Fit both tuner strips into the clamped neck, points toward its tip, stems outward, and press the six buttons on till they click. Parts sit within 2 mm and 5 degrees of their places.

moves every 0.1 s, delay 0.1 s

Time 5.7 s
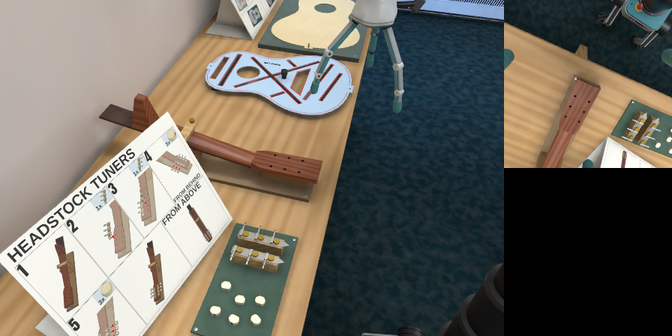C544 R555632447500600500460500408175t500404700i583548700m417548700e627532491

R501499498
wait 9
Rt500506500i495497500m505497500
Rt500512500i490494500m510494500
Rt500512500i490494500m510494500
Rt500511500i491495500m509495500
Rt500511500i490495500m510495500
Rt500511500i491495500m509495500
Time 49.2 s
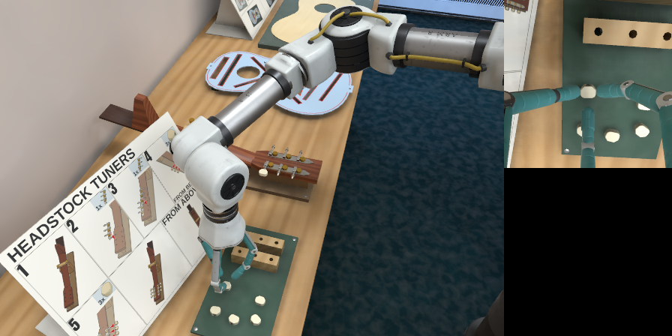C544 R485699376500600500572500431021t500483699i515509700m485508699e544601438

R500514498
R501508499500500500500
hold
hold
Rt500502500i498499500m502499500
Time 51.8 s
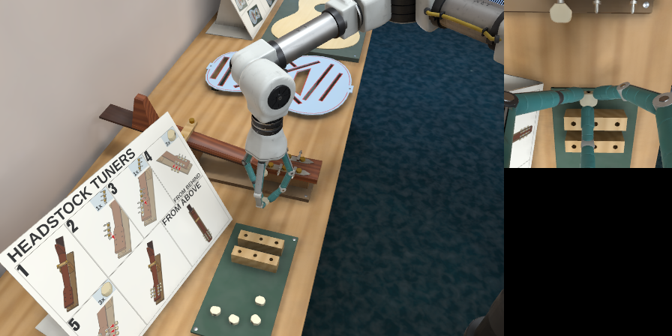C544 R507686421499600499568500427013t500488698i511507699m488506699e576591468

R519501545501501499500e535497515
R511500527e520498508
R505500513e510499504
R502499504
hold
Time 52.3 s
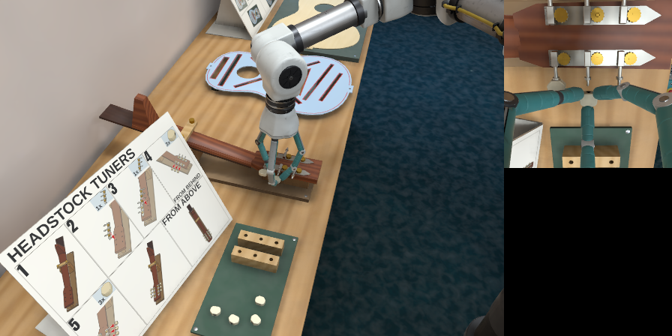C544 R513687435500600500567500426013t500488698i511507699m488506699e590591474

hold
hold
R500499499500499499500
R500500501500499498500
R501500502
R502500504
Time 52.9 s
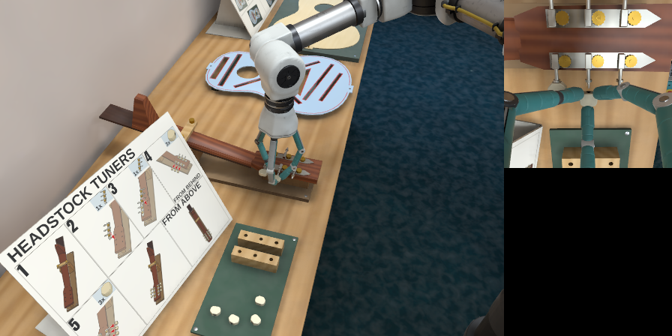C544 R513687436501600500568499426013t500488698i511507699m488506699e589590474

R502499505
R503499506
R502498506
R502499505
R502498503
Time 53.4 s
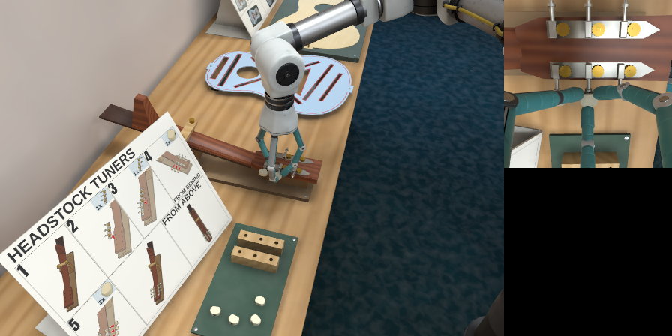C544 R514687439502600500568498426013t500488698i511507699m488506699e590590474

hold
hold
hold
Rt500504499i493496498m508496498
R500499499t500499500i499500500m500500501
Ri501500500m499500500
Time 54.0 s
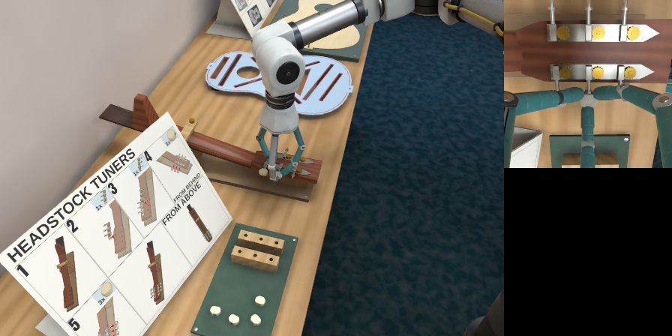C544 R514687439502600499568498427013t500488698i511507699m488507699e591590474

R500497497t500499500i501500500m499500500
R499491489m500500499
R496485478
R493487458
R491493440500501500500i501501500
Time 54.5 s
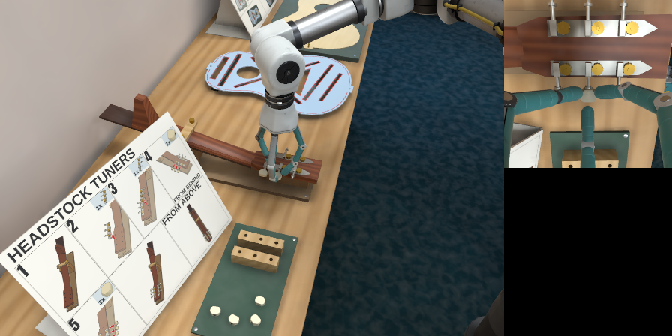C544 R513685437502600500568499426017t500486698i513508699m486507699e590590474

R490501427500502500500t500498500m499501500e457502480
R489505420500503501500t500497501i502501500
R489507417
R489508416500503501500
R489509416500503501500
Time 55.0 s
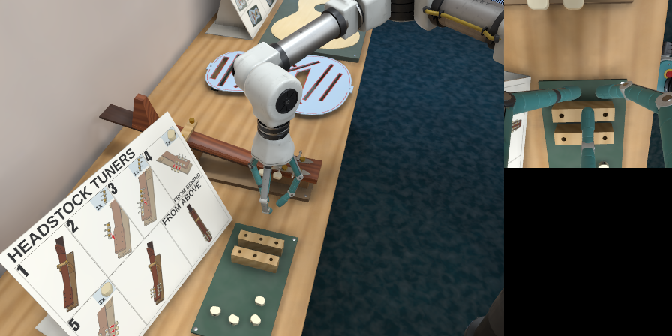C544 R508685410501600500566499425020t500484699i514509699m485508699e573590466

R489510417500503501500
R489512420500503501500t500499500e452512454
R491515426e458513455
R493519442500502501500
R495521459
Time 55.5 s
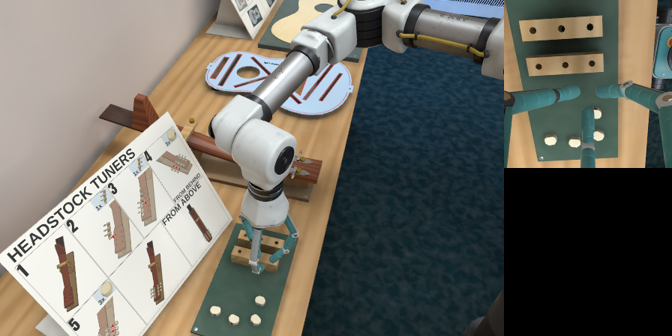C544 R503690377501600500563500422021t500483699i515509699m485508699e551595448

R498516477
hold
hold
hold
hold
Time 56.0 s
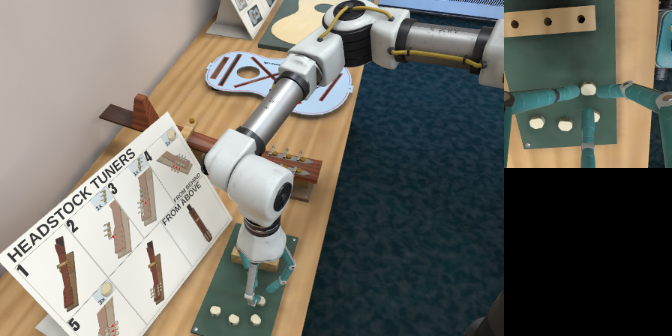C544 R502696367500600500562500422021t500482699i515509699m485508699e546599440

hold
R500509499
R500518499
R501524499
R501522498
R500514498
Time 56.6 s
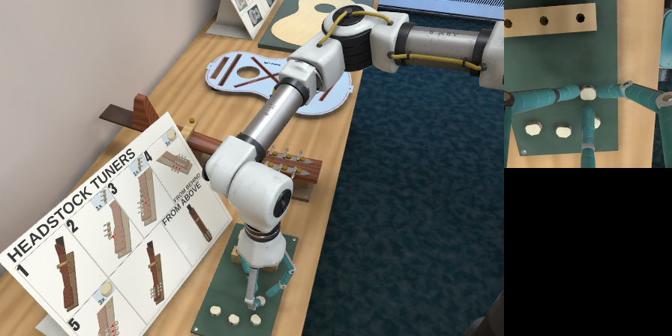C544 R502700367500600500562500422021t500482699i515509699m485508699e546602440

hold
R500502499
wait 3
Rt500502500i499499500m501499500
Rt500504500i497497500m503498500
Rt500504500
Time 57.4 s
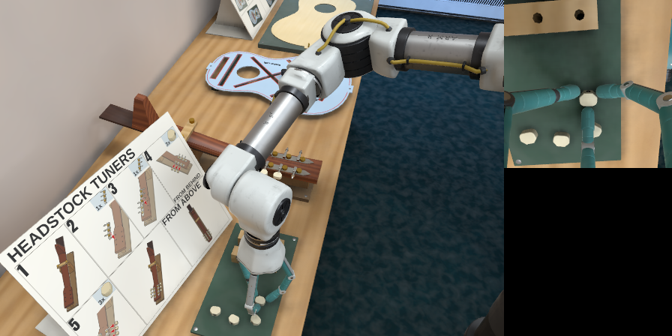C544 R502704367500600500562500422020t500484699i514509699m486508699e546604439

Rt500504500i497498500m503498500
R501500499t500501500i500500501m500501500
Rt500504498i494497498m506497498
Rt500509496i488493495m512493495
Rt500512496i484491494m515491494
R500498499t500510497i485491494
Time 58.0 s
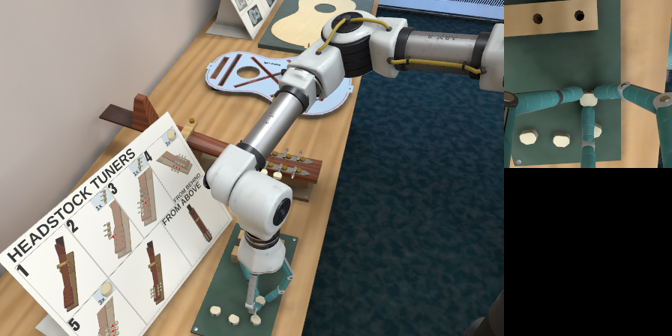C544 R502704367500600500562500422014t500487698i512507699m488507699e546604439

R501489499
R501478500m515491494
R503465507500499500500
R506457518
R510459536500498500500
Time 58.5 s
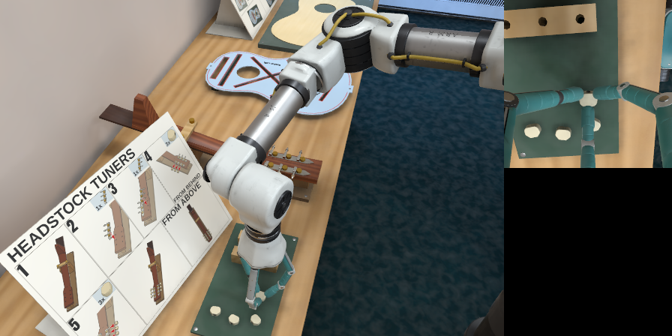C544 R502699368500600500562500422013t500488698i511507699m489506699e546601441

R515466552e536475544
R518477563500498500500
R520486568500498499500
R521493570500497499500
R521497571500497499500
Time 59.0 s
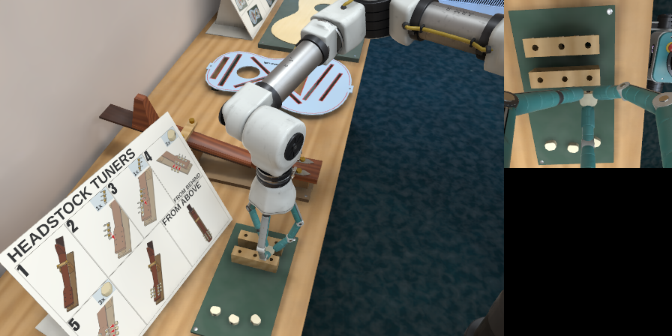C544 R508687388499600500564500423013t500488698i511506699m489506699e560592457

R521499571500497500500
R521500570e558495532
R520500567501498500500e555495527
R519500562501498499500i485493494e549496521
R516501551e541498516
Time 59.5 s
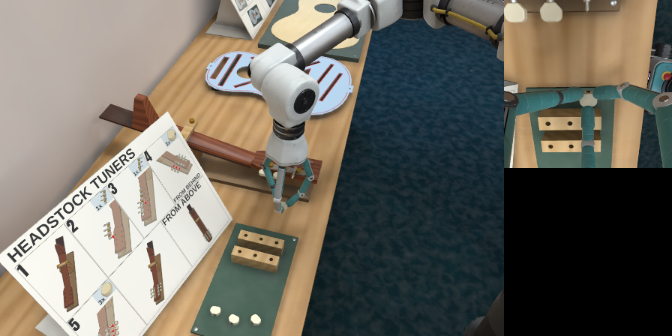C544 R516686417499600499567500426013t500488698i511506699m489506699e583590471

R513501539e531498511
R508501523
R504500511
R502499503
hold
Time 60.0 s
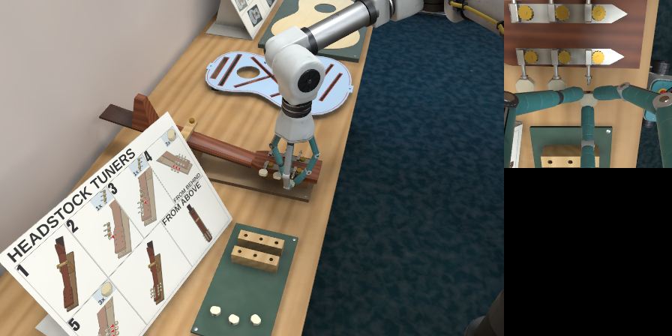C544 R521687433500600499568499427013t500488698i511507699m488506699e594590476

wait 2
R500498499
R500498500501498500500
R501498502
R502499504
R503499506
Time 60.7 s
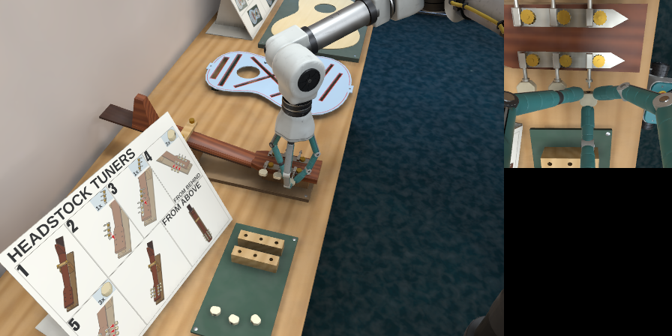C544 R521687433500600500569500427013t500488698i511507699m488506699e595589476

R503499506
R503499506
R503499506
hold
Ri486492494m515493494
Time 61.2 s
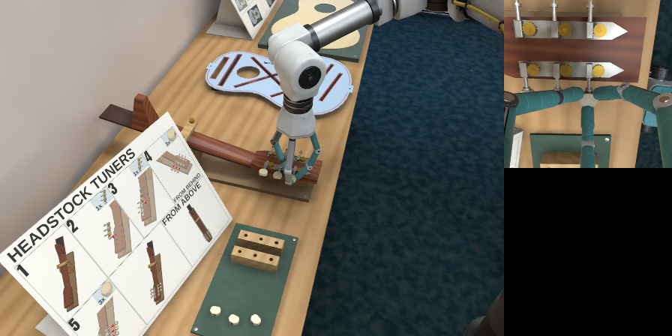C544 R522687436500600500569500428013t500488698i511507699m488506699e597589476

hold
hold
Rt500504499i493495498m508496498
R500498499t500499500i500499500m500499500
Ri501500500m499500500
R499497497t500498500i501501500m499500500
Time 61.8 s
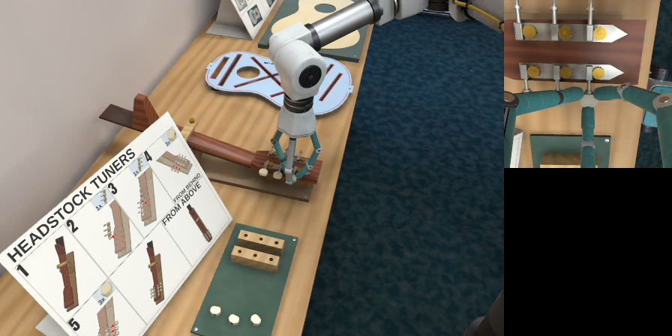C544 R522687437500600500569500428014t500488699i511508699m487507699e597589476

R498491490
R495485479500498500500
R490486462500487500500
R486492448500474500500
R484499441500460500500t500499500i501500500m500501500
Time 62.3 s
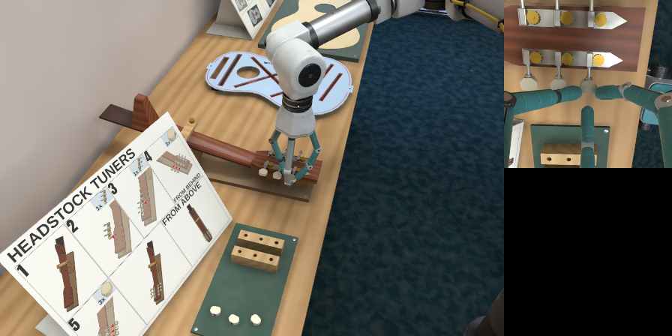C544 R521684432500600500572500430018t500485699i512509699m486507699e594589475

R485502441500450500500t500498500i502500500m499501500e456501481
R486503443500444500500t500498501e459500481
R487503445500442500500e460501479
R487504445499441500500e461503477
R486505445499441500500
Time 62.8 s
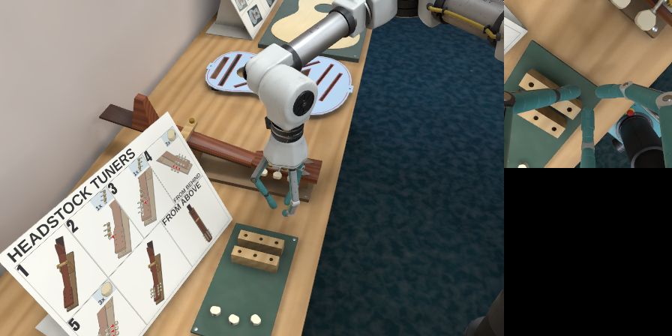C544 R514684409500600501599500490021t500483700i514509699m485508699e575589468

R486505445499441501500
R486504445500441501500
R486504445500440501500
R486504445500440500500
R486506445500440500500e464504463
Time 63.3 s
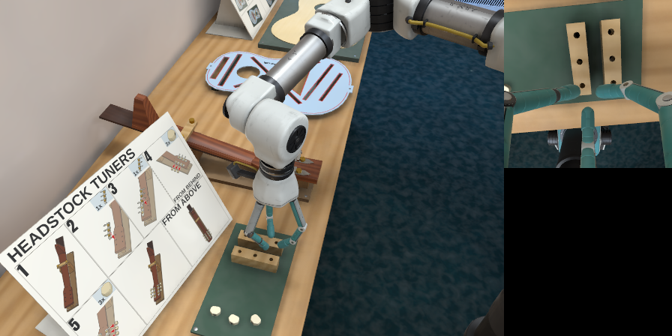C544 R508686387500600500574500567021t500483700i514509699m485508699e558591456

R486507445499441500500e466503462
R486510444499445500500e468507460
R486513445500451500500
R489517453500465500500
R492519465500479501500
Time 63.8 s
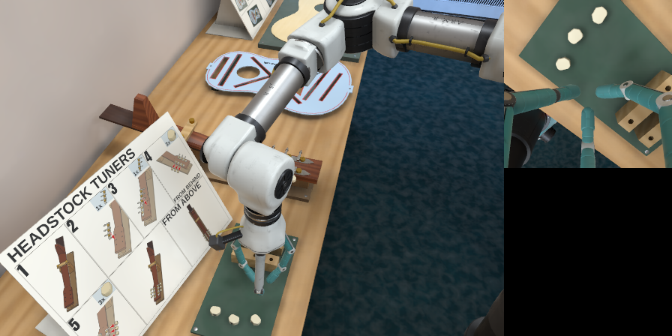C544 R502690365500600500504500600021t500483700i514509699m485508699e544593439

R496515479
R498509490
hold
hold
hold
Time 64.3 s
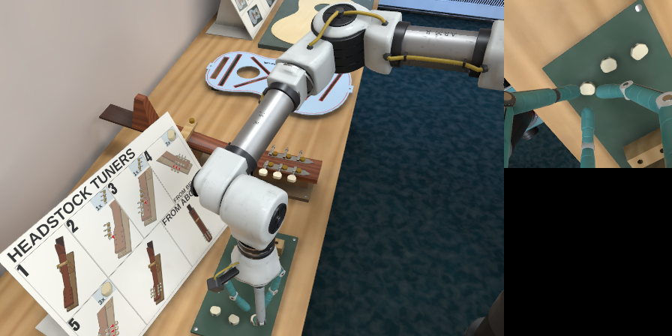C544 R499696356500600500486500599021t500483700i514509699m485508699e539597431

hold
R501508499
R501517498
R501523498
R500522498
R500515499
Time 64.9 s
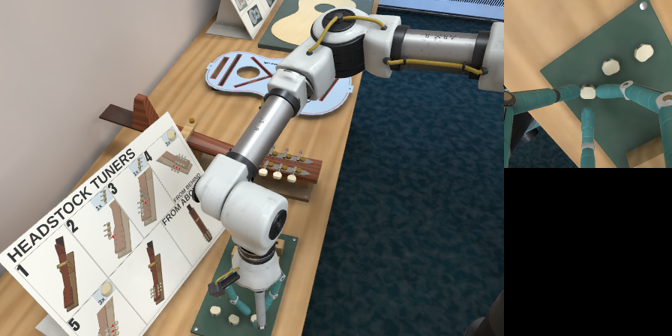C544 R499700356500600500486500599021t500483700i514509699m485508699e539599431

hold
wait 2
Rt500499500
hold
Rt500505500i497498500m504498500
hold
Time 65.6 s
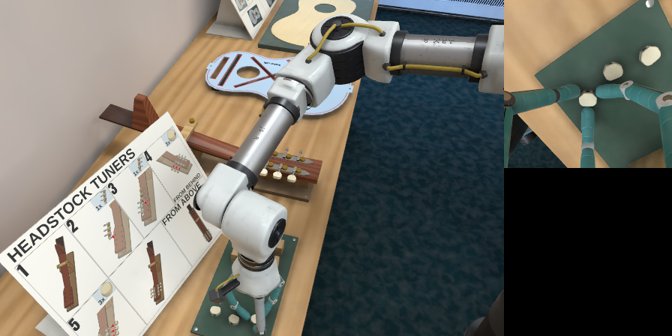C544 R499704356500600500486500599021t500483699i514509699m485508699e539602430

Rt500505500i497498500m504498500
Rt500501500i500499500m501499500
Rt500506498i494496498m507496498
Rt500510496i488493495m513492495
Rt500513495i484491493m516491493
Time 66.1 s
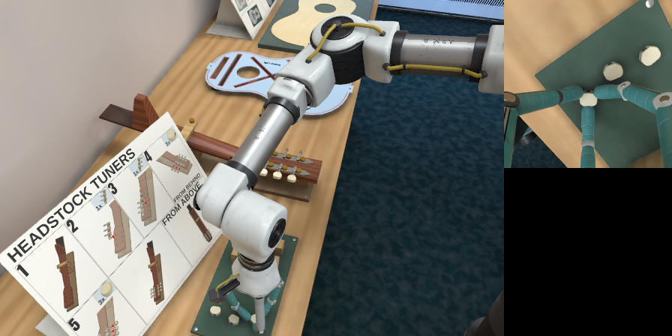C544 R499704356500600500486500599014t500487700i512507699m488507700e539602430

hold
R501493499t500511496
R501482499i486492494
R502468507
R504457521500498500500
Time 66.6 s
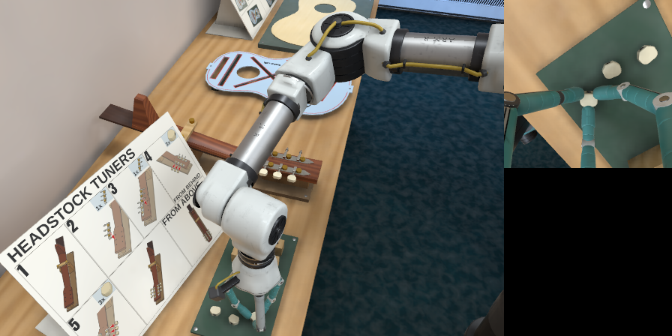C544 R499701356499600500486500599013t500489699i511507699m489507699e539601430

R506454540500495499500
R508459557500491499500
R510467569500489499500
R511476576500487500500
R511481579500487500500
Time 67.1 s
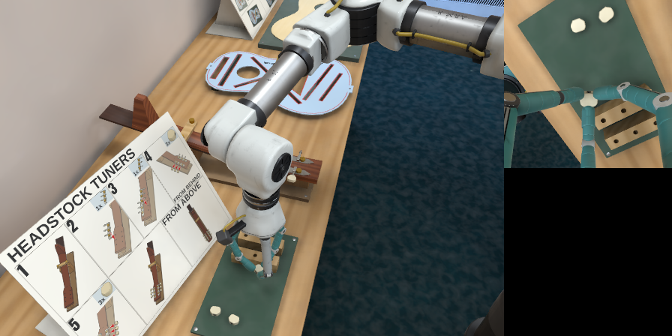C544 R502686376500600500476500597013t500489699i511507699m489507699e548591445

R511486580500486500500e553489547
R511490581501486499500e553490542
R512493581501486499500e553493537
R512495581501486499500e553495533
R512495581500486500500i485493494m515490493
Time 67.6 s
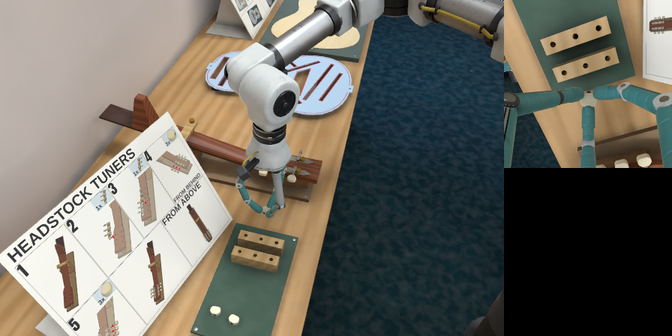C544 R506681409500600499458500591013t500489699i511507699m489507699e570586464

R511497581500486500500
R511498581501486500500
R511499581501486500500
R512499581501486500500
R512500580501488500500e535500511
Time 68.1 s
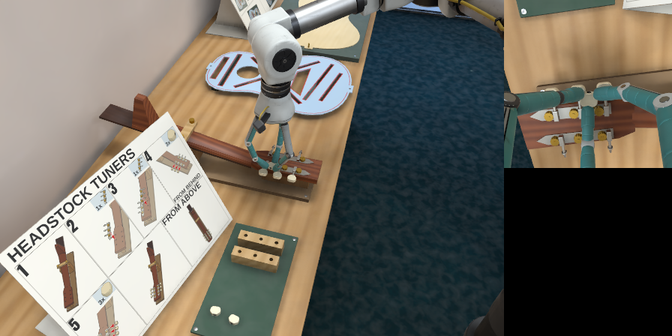C544 R511680443500600499441500581013t500489699i511508699m488507699e590586474

R511501577501491500500
R508507562501494500500t500510497m516492494
R505516538
R502520517501498500500
hold
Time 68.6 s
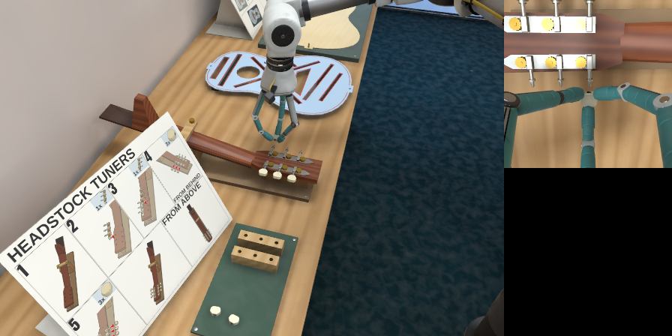C544 R514684469500600499433501574013t500489699i511507699m488507699e600587477

R500506500
hold
hold
hold
R501499497500499500500
R501500496
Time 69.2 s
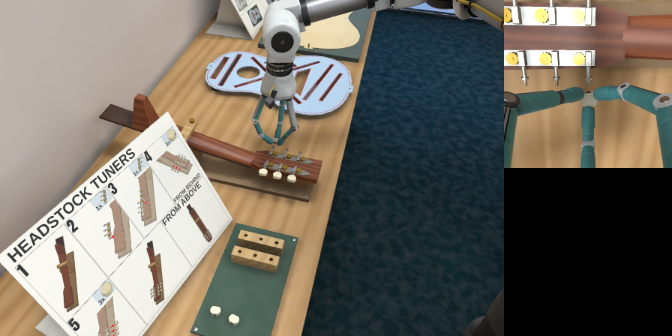C544 R514687469500600500432500574013t500489699i511507699m488507699e600588477

R500500494
R499499492501499500500
R498499491
R498498490
R498498490500500500500
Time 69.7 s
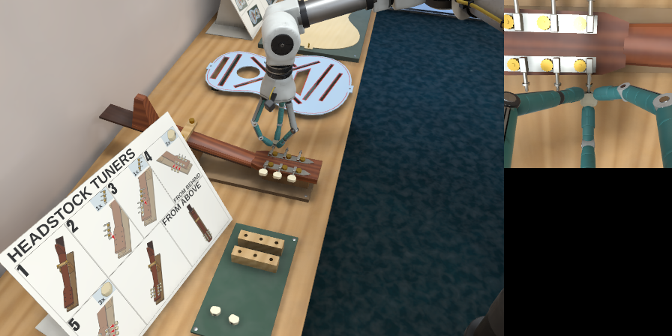C544 R514687467500600501431500573013t500489699i511507699m488507699e599589477

R498498491
Ri486491494m517491493
R500499495
hold
hold
R500499497t500507498i489494496m513493495
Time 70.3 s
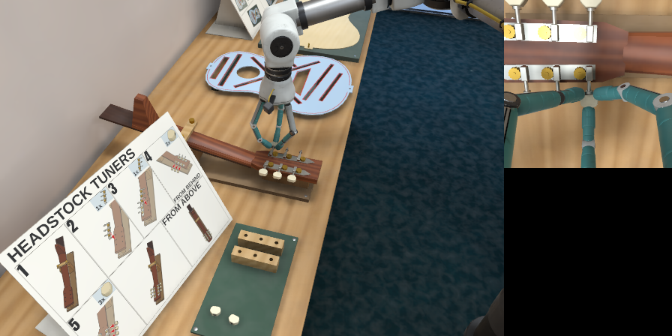C544 R513687466500600501431500573013t500489699i511507699m488508699e598588477

Rt500502500i496498499m504497499
R500499498t500499500i501500500m499500500
R501497498t500499500m499500500
R500488496t500498500i502501500m499501500
R499478491t500498500i502501500
R493477473
R487483454500499500500i500499500m501500499
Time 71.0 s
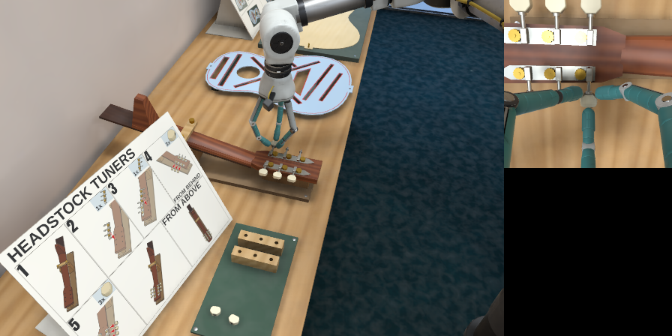C544 R513683464500600500431500573019t500486699i513509699m485510700e598588477

R481491438500498500500t500498500i500499500m501499499e468494490
R478495430500497500500i501500500m500499500e463496487
R477497427500497500500t500498500e459499484
R478498425500497500500e456501481
R478500425500497500500t500499500e455502478
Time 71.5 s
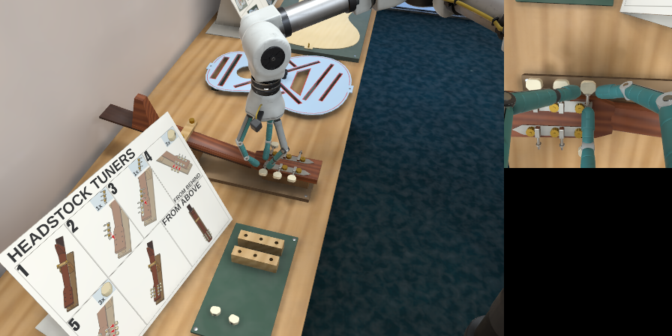C544 R505680439500600501429500571021t500484699i514509699m485509699e586585473

R478500424500497500500i501500501e454502475
R478499424499497500500e453502471
R478501424499497500500
R478501425499497500500
R478503425500497501500
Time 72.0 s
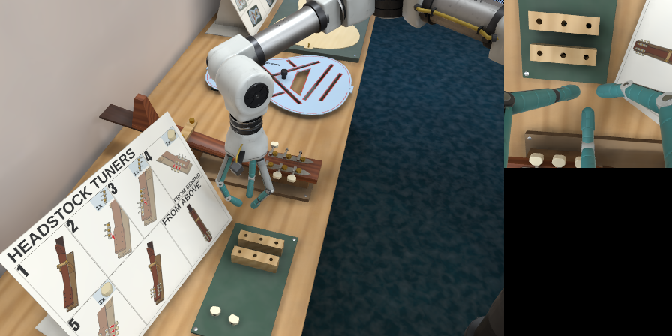C544 R495681409500600500426500568022t500483699i515509700m485509700e566586462

R478504425500497501500
R478505425500496501500
R478508425
R479512427500497500500
R481518433
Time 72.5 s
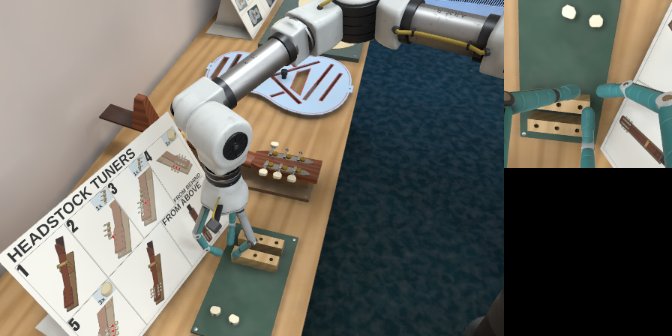C544 R485683379500600500423500564022t500483699i515509700m485509700e547589443

R484525442499498501500
R489530461
R495530479
R499521492500499501500
R500511497
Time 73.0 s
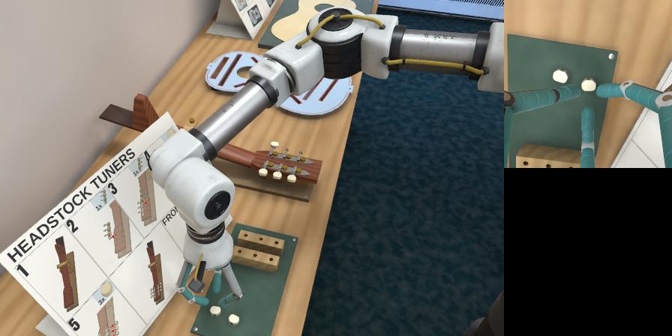C544 R480694361500600500422500563022t500483699i515509700m485509700e536596426

hold
hold
hold
hold
R501509499e500503499
R501518499
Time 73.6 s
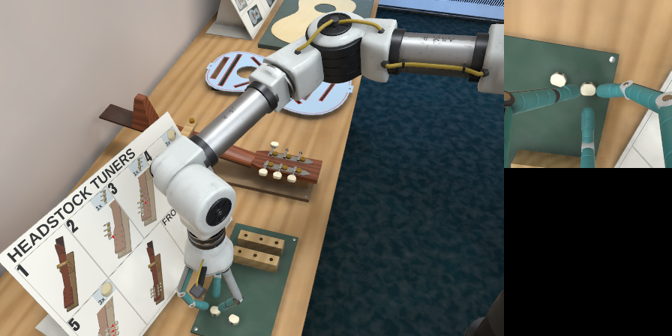C544 R480696361500600500422500562022t500483699i515509700m485509700e536598426

R501523499
R500521499
R500514499
hold
hold
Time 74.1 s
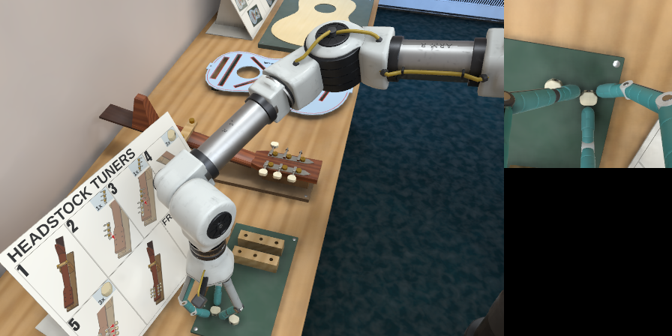C544 R480704361500600500422500562022t500483699i515509700m485509700e536602424

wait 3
Rt500504500i495497500m504498500
hold
Rt500504500m504498500
Rt500501500i498499499m502499499
Rt500505498i492496497m508496497
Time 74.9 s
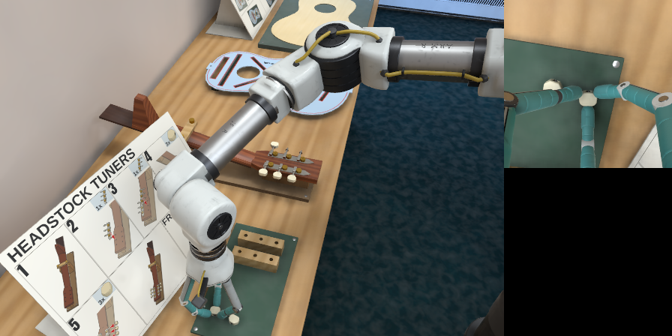C544 R480704361500600500422500562016t500486699i512507700m487507700e536602424

Rt500509496i486492494m513492494
Rt500512496i484491494m516491494
Rt500511496
R501493499
R501482499t500510497
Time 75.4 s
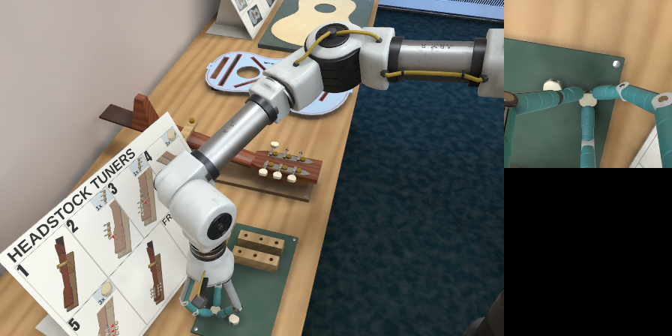C544 R480704361500600500422500562013t500488698i511506699m488507699e536602424

R504468507500501500500m515491494
R509457520
R516454537500502500500
R522459553500502500500
R527467565500503499500
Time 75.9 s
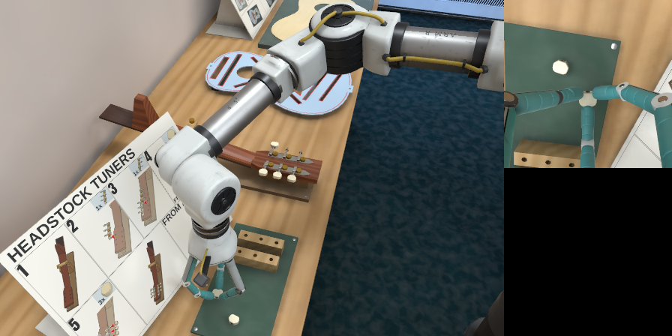C544 R482692366499600500422500563013t500487698i511506699m488506699e539595431

R530475571500503499500
R531482573500504499500
R531486574501504499500e551487551
R531490575501504499500e555489548
R532492575501503499500e557492544
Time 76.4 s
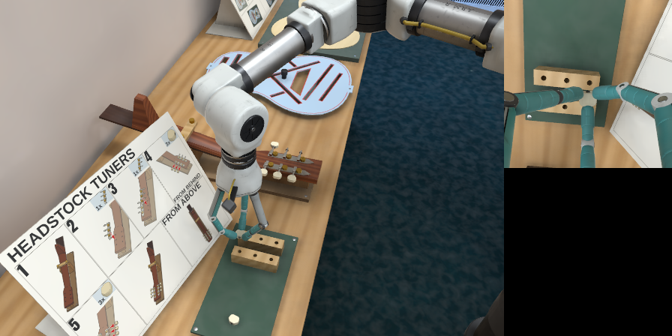C544 R493682395499600500425500566013t500487698i511506699m488506699e557588454

R532494576500503499500e559496540
R532496576500504499500e560497536
R532497576500504499500
R531498575501504499500
R531498576501503500500
